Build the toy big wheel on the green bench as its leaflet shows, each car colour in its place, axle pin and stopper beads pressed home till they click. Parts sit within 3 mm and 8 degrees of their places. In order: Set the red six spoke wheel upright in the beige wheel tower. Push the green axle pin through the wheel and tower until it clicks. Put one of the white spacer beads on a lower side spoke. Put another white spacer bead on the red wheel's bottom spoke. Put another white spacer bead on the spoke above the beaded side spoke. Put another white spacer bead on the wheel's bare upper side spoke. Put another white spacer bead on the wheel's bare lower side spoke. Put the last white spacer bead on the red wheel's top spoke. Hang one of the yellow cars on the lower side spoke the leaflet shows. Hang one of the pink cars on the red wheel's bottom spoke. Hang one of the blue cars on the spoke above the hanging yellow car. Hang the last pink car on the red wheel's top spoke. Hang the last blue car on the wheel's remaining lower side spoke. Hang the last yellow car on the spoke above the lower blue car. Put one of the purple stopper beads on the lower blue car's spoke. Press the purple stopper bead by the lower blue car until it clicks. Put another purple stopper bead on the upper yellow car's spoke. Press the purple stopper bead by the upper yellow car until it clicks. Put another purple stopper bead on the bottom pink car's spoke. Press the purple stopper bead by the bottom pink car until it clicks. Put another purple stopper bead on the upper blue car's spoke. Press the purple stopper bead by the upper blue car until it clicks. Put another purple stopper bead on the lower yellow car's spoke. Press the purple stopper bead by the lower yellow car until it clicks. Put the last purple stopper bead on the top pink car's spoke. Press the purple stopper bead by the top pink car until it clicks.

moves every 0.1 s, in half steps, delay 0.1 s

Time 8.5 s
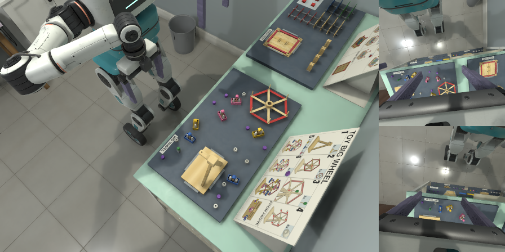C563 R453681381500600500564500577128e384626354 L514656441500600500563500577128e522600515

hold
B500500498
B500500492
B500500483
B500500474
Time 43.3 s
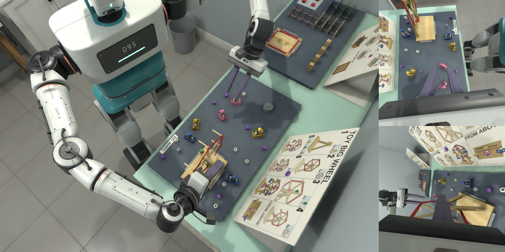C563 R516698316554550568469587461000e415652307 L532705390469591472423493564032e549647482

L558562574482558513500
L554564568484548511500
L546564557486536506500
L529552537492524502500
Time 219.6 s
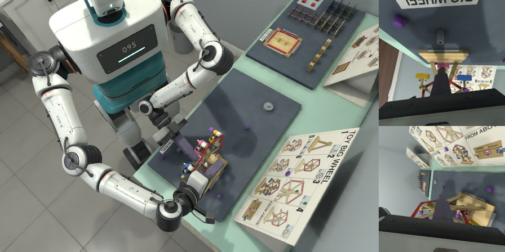C563 R516698316554550567469587461000e415666309 L496721327563547439562517577000e513645380

R500504502 L504496500498498500500
L500496502500498502500
R500502502 L496498504
R500500502 L494498506
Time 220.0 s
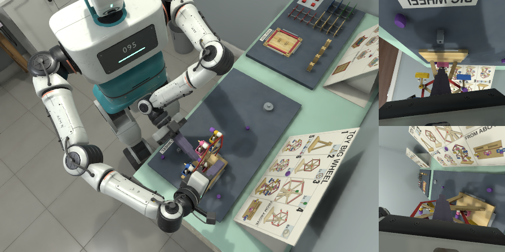C563 R516698316554550568469587461000e416666309 L496720328564547439561517577000e513644380

hold
R500500500
hold
hold
L487500520502496504532
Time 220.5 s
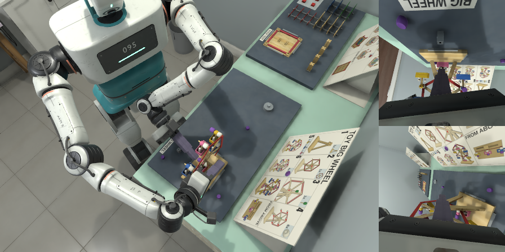C563 R516698316553550568469587461000e416666309 L495720329564547439561517577000e513645380

L477498543506490508500
L496490566513480516500e510474506
L525484583519470525500e531438521
L545484579519464531500e559444540
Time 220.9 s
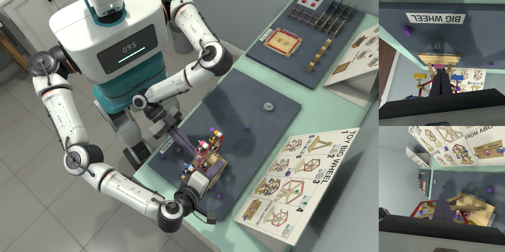C563 R516698316553550568469587461000e416666309 L493719337565555447553517583013e513643380

L554486564517462533500
L556486552515462536500
L553484544513462538500
L551484538509460540500
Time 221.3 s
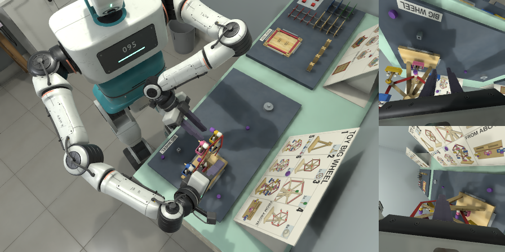C563 R516698316554550568469587461000e416666309 L504716352559576473524516596032e529634393

L551486532507460540500
L549486528503460540500
L549484524499460540500
L549484520495458542500e547522601
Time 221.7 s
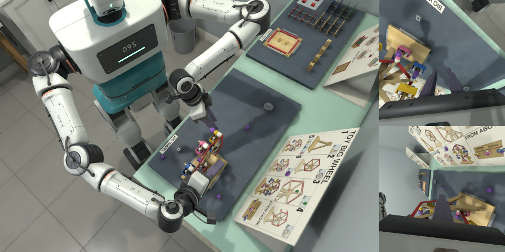C563 R516698316554550568469587461000e416666309 L515712360537592492490513599032e545634413

L551484518493458542500e539528601
L555486516489458540500
L556488514485456539500
L560492510481454537500
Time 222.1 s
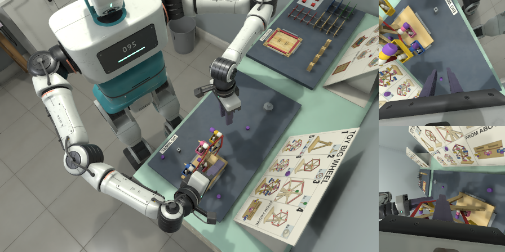C563 R516698316554550568469587461000e416666309 L526709364508600494455509589032e554639436

L562500506479454535500
L564516504477454533500
L564536502475454531500
L552560500475456525500
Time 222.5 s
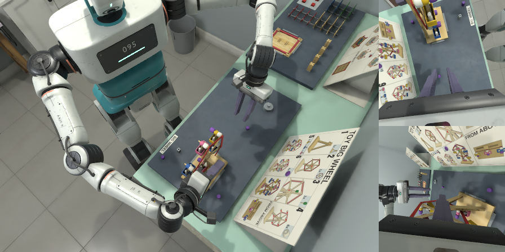C563 R516698316554550568469587461000e416666309 L540709366485596477425504566032e555645456

L536574497477462519500
L518562495482474513500
R500500500 L504542498490484506500
L500520500
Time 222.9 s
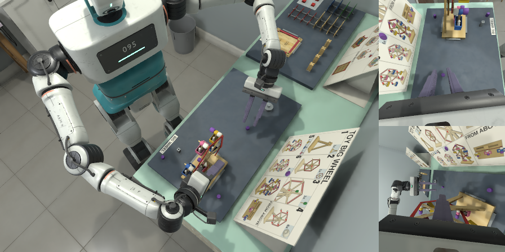C563 R516698316553550568469587461000e416666309 L549723365480588456409500542032e553651469

L498506500
L500502498500500500500
hold
L498500500
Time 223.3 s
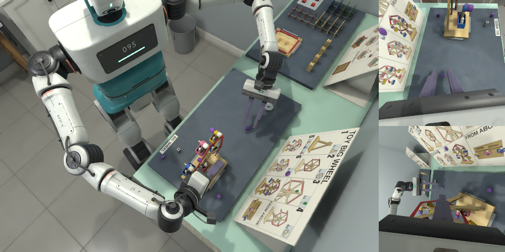C563 R516698316553550568469587461000e416666309 L549726365480587454408500539032e553652469

hold
hold
hold
L500516500
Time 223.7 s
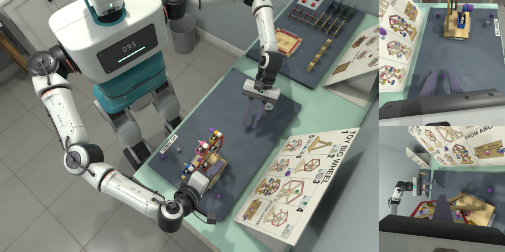C563 R516698316553550568469587461000e416666309 L548726365480587454408500539032e553652469

L498534500
L498542502
L500538500
L500528500
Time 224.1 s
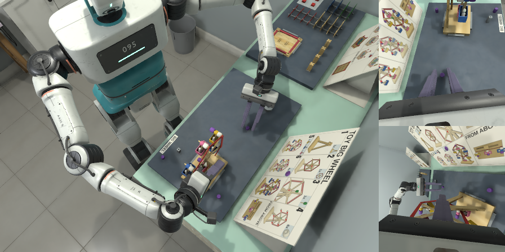C563 R516698316553550568469587461000e416666309 L548732365480587454408500539032e553654468

L500518500
hold
hold
L500500500500500500468
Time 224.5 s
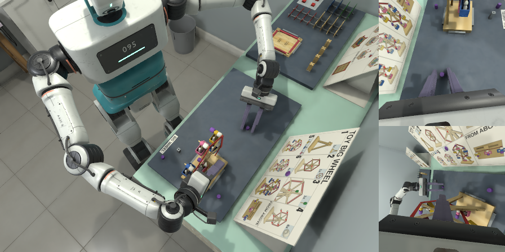C563 R516698316553550568469587461000e416666309 L548736365480587454408500539032e553655468

hold
hold
hold
hold
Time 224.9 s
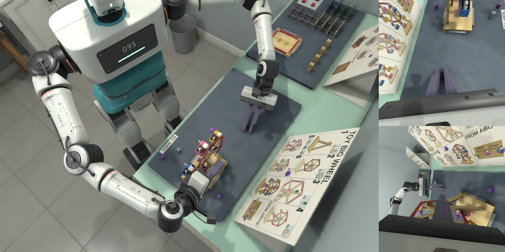C563 R516698316553550568469587461000e416666309 L548736365480587454408500539014e553655468

hold
hold
hold
L500482502
L494460500500504498500
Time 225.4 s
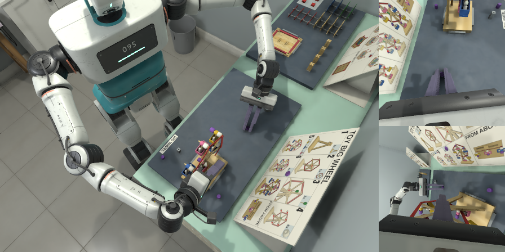C563 R516698316553550568469587461000e416666309 L548736365480587454408500539014e553656468

L466436493506518490500e506474488
L436420486509532482500
L415426481513542474500
L405440475515548467500
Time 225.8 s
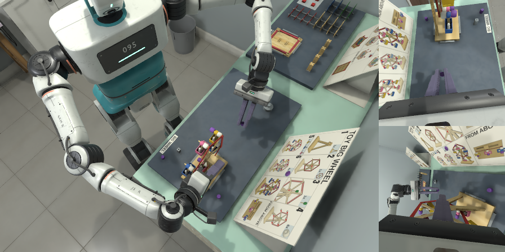C563 R516698316553550568469587461000e416666309 L539721363482591461416507554014e554651465

L407452471513548460500
L411458471510548454500e498456384
L419464469506546452500
L427466464502544450500
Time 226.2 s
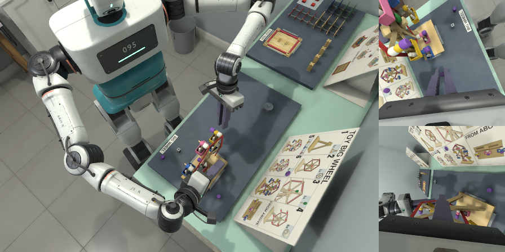C563 R516698316553550568469587461000e416666309 L518710357502596474447523582014e555643443

L431468462498540450500
L433468460494536450500
L435468456490534450500
L436468454486534452500
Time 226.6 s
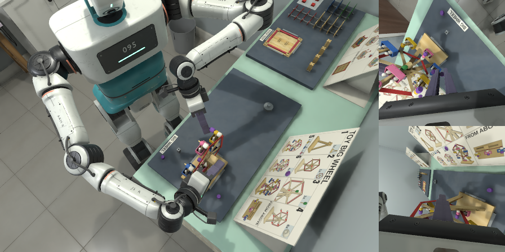C563 R516698316553550568469587461000e416666309 L503703348530589467486538591014e547634416

L436466448484532452500
L436466442483530455500
L436464434481528457500
L437462424477528459500
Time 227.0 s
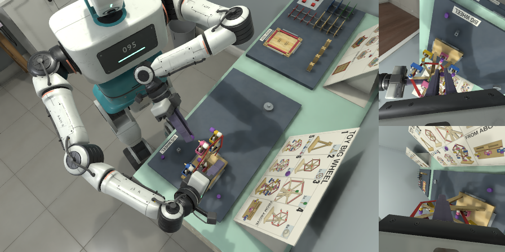C563 R516698316553550568469587461000e416666309 L489696336549570448523547585014e527626393

L453464413477526465500
L475468409481524471500
L502480430487516480500
L517492457492510490500
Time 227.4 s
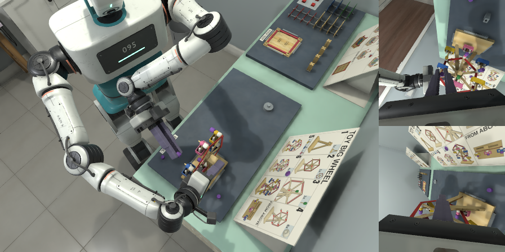C563 R516698316553550568469587461000e416666309 L481688317554546429550550571014e509622383

L513498482
hold
L502500500
hold
hold
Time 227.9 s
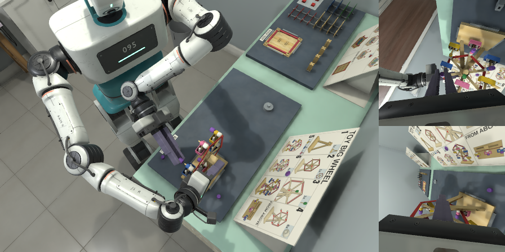C563 R516698316553550568469587461000e416666309 L483688314553543427554550568014e510621384

hold
L502498498500498500500
L506498496502496502500
L506500496
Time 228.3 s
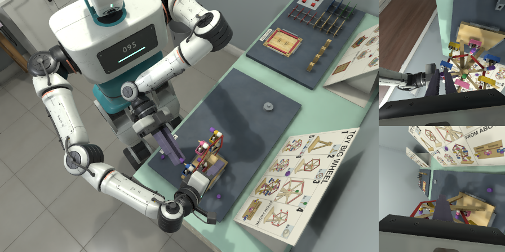C563 R516698316553550568469587461000e416666309 L484687313553544427553550569014e510621384

L506502496
L506500496
L506500496
L508500494
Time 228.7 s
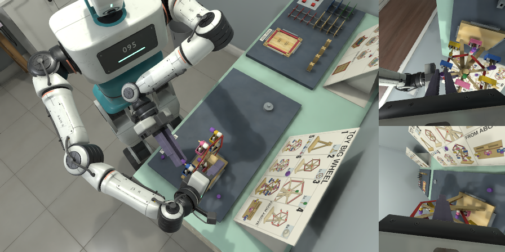C563 R516698316553550568469587461000e416666309 L485687312553544428552550569014e511621384

L508500494
R498500502 L508500494500498500500
R496500504 L506500496
L504500498
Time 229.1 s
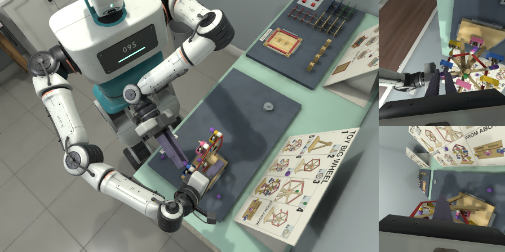C563 R516698316554550568469587461000e416666309 L486687311554544428552550570014e511621384

hold
hold
R498500502 L502500502
R500500500 L498500504
hold
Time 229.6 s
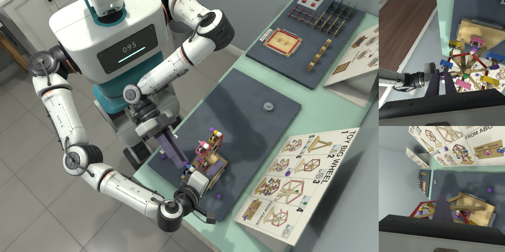C563 R516698316554550568469587461000e416666309 L486687311554544428552550569014e511621384

hold
hold
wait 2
L500500500500502500510
L500500500500502500507
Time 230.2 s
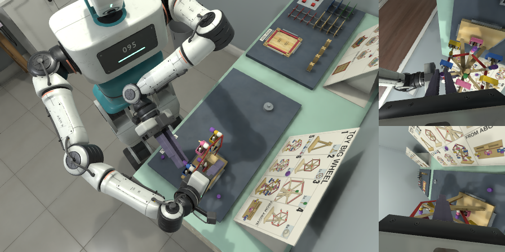C563 R516698316553550568469587461000e416666309 L486687311554544428552550570014e511622384

hold
hold
hold
hold
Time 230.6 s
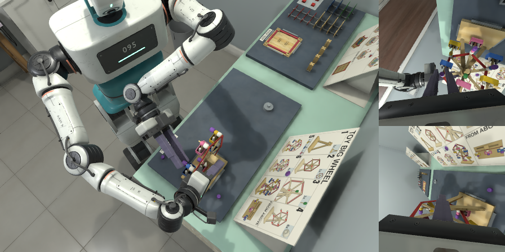C563 R516698316553550568469587461000e416666309 L486688311553544428552550569021e511621384

L496500504
L490500508
L486502510
L484502509
L488504506
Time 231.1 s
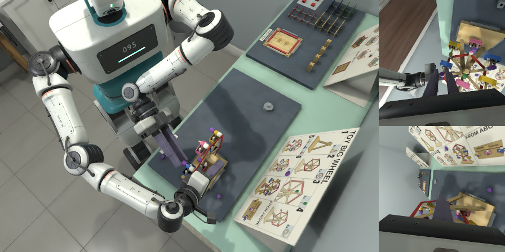C563 R516698316553550568469587461000e416666309 L484688313553544428552550569021e510621384

hold
hold
L500500500500500500479
hold
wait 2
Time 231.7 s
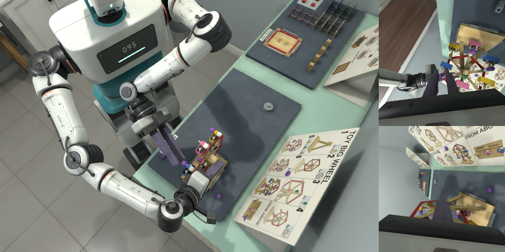C563 R516698316553550568469587461000e416666309 L483688314553544428552550569021e509622383

hold
hold
L502500500
L504500498
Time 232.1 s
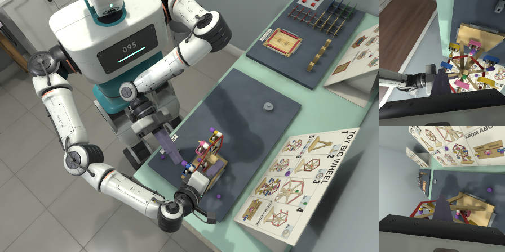C563 R516698316553550568469587461000e416666309 L483688314553544428552550569000e509622383

L506500496
R498500502 L508500494500498500500
R494500504 L508498492
R492500506 L510498492500496500500
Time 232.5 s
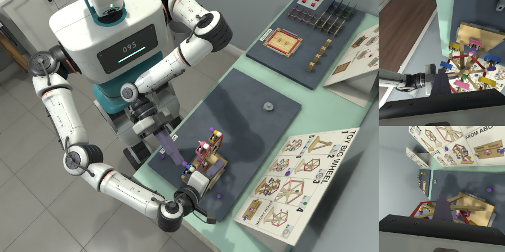C563 R516698316554550568469587461000e416666309 L484688313553544428552550569000e510622383

R490502508 L514498490500496500500
R488502508 L518498489
R486502510 L520496489
L520496489
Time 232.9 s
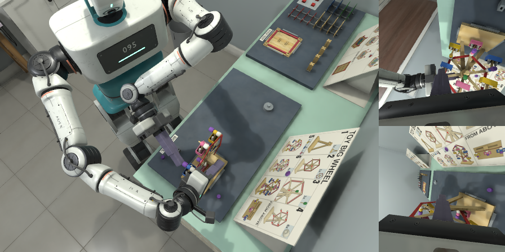C563 R516698316555550567469587461000e414667309 L484688312553546429551550570000e510622383

R484502513 L520496489
hold
hold
hold
R488502510 L516496493
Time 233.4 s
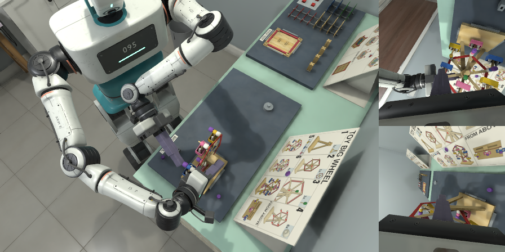C563 R516698316555550567469587461000e413667308 L484688312553546429551550570000e510622384

R492502506 L510496498
R494502504 L506498500498498498500
R498502502 L502500504498500498500
R500502500 L498500506
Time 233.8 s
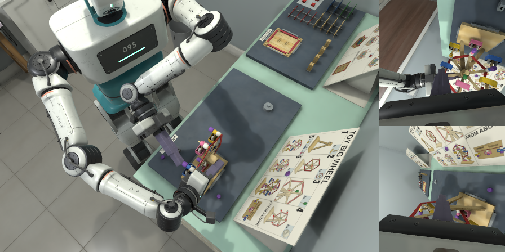C563 R516698316554550568469587461000e415666309 L484688312553545429551550570000e510622383

R500502498 L496500506
L496500504
R500500500 L498500502500502500500
L498500500
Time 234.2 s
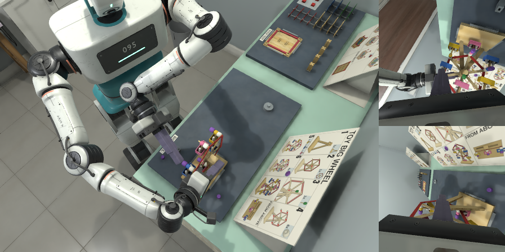C563 R516698316553550568469587461000e416666309 L483688314554544428551550570000e509622383

hold
hold
hold
hold
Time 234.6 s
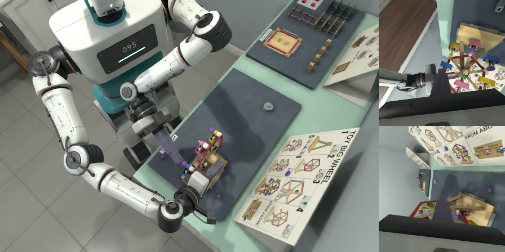C563 R516698316553550568469587461000e416666309 L483688313553544428552550569000e510622383

L488510512498498508532
L475520525497498522500
L469534529497494540500
L469544527496490556500
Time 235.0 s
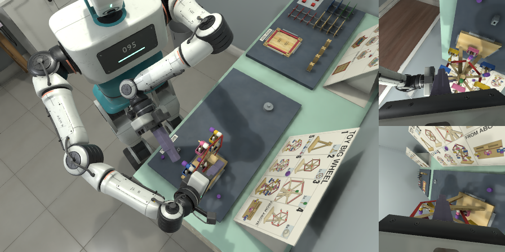C563 R516698316553550568469587461000e416666309 L480691317549549428545557569000e511623383

L473548523496488562500
L475544521500486562500
L475540521504484562500
L477538521506482562500
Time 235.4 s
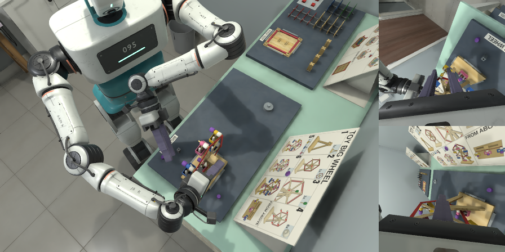C563 R516698316553550568469587461000e416666309 L473701322528567431506570571032e522634387

L479536519508480560500
L477536519512478560500
L477538521516476558500
L479538521518476555500e531550537
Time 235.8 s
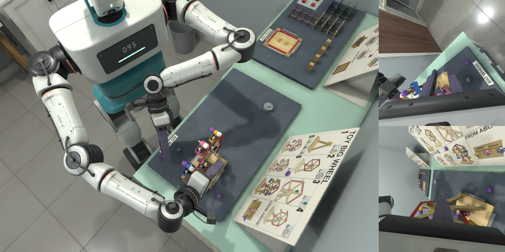C563 R516698316553550568469587461000e416666309 L468709327505580440463557573032e533647395

L477538521520474553500
L477540521524474551500
L479544521526476547500
L481544521523476541500
